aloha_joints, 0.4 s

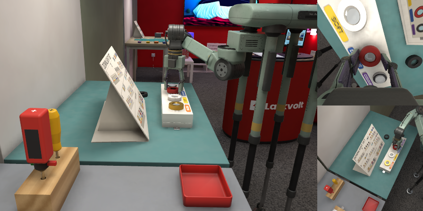R joints 55 105 -63 136 120 -97 18, 502 90 86, 0 0 -100, 93 -36 0, 58. Torso joints 602. Base. Camera 585 1253 413, -1 -94 -34, -100 1 3
[0.960, 1.841, -1.097, 2.369, 2.098, -1.687, 0.306, 0.48, 0.602, 0.000, 0.000, 0.000]

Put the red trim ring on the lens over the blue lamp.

[1.011, 1.923, -1.118, 2.375, 2.134, -1.607, 1.131, 0.42, 0.602, 0.000, 0.000, 0.000]
